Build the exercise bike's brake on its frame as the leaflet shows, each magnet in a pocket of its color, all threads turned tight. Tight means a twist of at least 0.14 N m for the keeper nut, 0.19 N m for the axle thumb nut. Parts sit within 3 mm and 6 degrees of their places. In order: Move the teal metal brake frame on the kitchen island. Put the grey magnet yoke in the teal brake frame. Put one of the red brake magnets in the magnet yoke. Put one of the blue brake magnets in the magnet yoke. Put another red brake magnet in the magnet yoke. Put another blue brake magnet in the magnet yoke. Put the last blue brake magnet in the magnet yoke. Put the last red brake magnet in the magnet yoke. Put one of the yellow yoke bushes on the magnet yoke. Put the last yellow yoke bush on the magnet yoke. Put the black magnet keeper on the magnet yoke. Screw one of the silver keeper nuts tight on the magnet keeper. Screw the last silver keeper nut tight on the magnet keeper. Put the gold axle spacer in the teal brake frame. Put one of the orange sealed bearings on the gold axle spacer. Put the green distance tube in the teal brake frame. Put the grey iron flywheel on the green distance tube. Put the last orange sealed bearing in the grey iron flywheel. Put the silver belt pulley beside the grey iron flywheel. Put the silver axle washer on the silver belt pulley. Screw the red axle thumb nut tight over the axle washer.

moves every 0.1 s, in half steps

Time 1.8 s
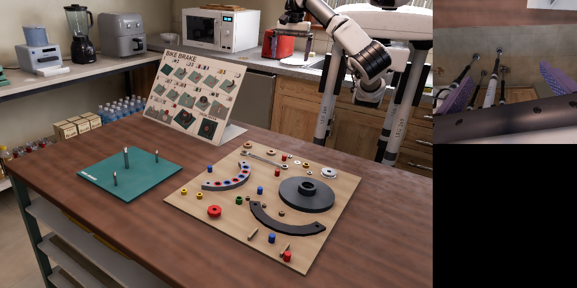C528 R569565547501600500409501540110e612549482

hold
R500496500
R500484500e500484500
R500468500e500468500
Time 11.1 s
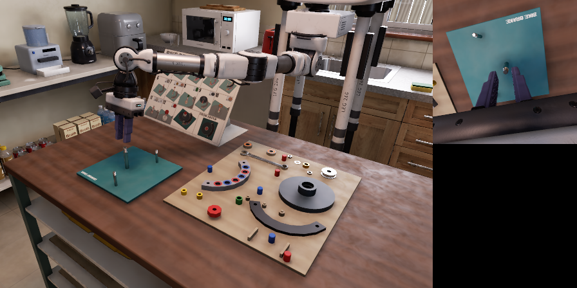C528 R434607455489598484419501558024e527558490

R500512500
R500524500
R499534498
R499544498
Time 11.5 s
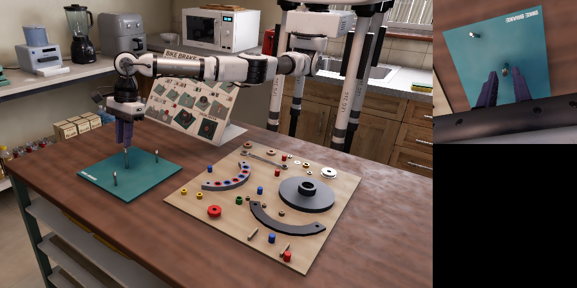C528 R434611455489598484419501558024e527561489

R502550499
R502548499
R500542500
R498532501
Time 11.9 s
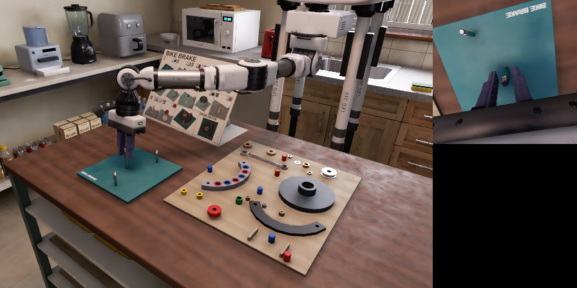C528 R434621455489598484418501558024e528565488

R498526501
R500518500
R500510500
hold
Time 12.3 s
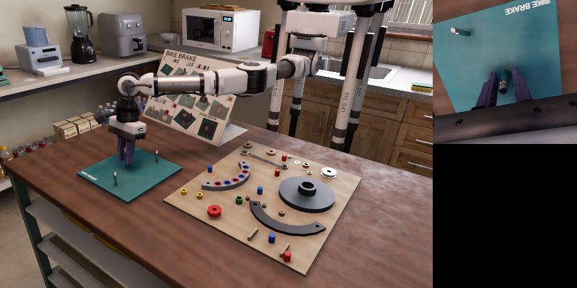C528 R434625455489598484419501558024e528567488

hold
R500500500500500500476
hold
hold
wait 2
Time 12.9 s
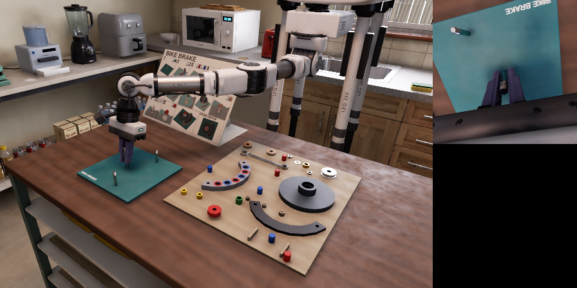C528 R434625455489598484418501558012e528567488

R500500500
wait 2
R500490500
R500478500
R501458502
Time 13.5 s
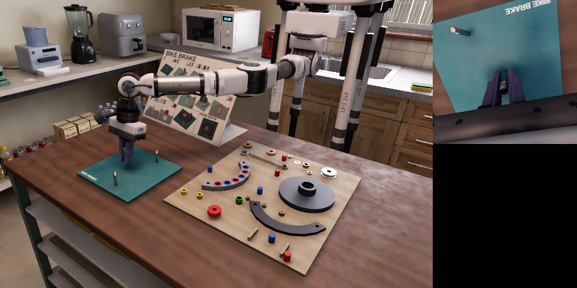C528 R434625455489598484418500558012e528567488

R502438505
R506428519
R512434536
R520436563497502499500
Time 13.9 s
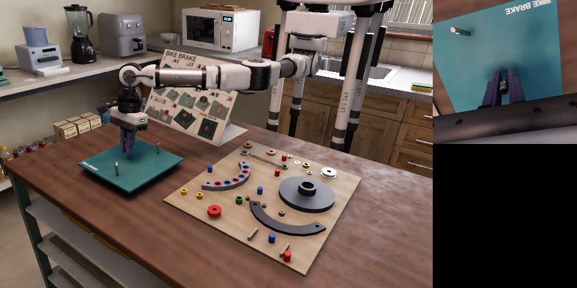C528 R435619459489598485418500558012e530564486

R525452579
R527464584
R526480576497502499500
R520480554e514502492
